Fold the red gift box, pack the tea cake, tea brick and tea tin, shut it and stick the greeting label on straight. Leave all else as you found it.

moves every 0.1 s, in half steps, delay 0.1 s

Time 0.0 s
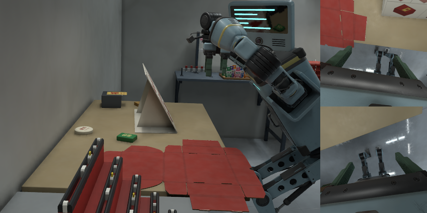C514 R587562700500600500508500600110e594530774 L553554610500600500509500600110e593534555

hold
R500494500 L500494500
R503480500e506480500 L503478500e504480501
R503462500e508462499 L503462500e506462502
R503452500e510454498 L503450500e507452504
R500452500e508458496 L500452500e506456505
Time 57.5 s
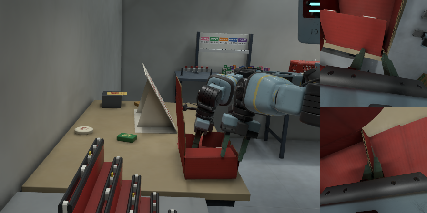C514 R538620562479598504511498599003e596559622 L561604502481598493598518492044e592543432

hold
hold
hold
hold
L497502500
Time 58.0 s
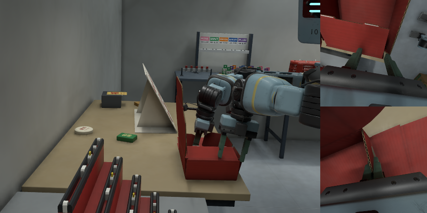C514 R538620562479598505511498599003e596559622 L561605502485599493599515495060e592544432

L497502500503498497496
R504514498498490493500
R505516504498482490500
R505516507498478490500
R505520510498478490500 L497504500503500500510
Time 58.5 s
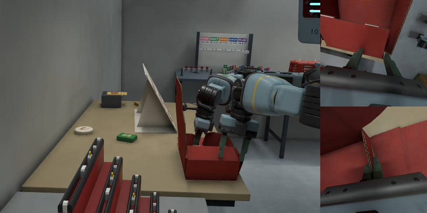C514 R538620563480598502504498600003e596559623 L561604502486599494599514496056e592544432

R505528507496482489500 L501506498502500501500
R504538501498490487500 L506508500500500503516
R503544500 L508510499500500503500
R503544497 L507512498502500504512
R501540498 L508514496499500507500
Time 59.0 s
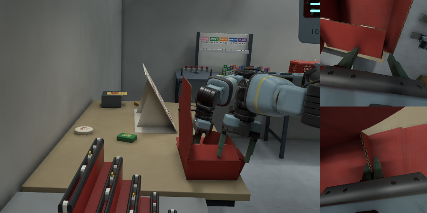C514 R539622564482598499494500600003e597561625 L563605502482598494598518496085e592544431

L507516498500500513511
L510518501500500516500
L507518498499500517500
L504518498497500519500
L501520498497500519500e499500502
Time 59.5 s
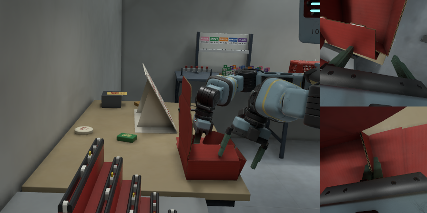C514 R539622564482598499494500600003e597561625 L565607502467594494594533496102e593544430

L498516499500500513500e500498500
L498512499
L498510499500500497503
L498508499500500494500
hold
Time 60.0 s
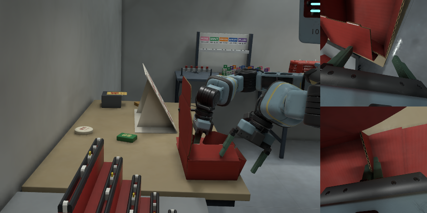C514 R539622564482598499494500600003e597561625 L566609502456589493590544496106e592543430

hold
L496508507504496501500
L494508519509492505494
L492504525513490506500
L491502523512490505485
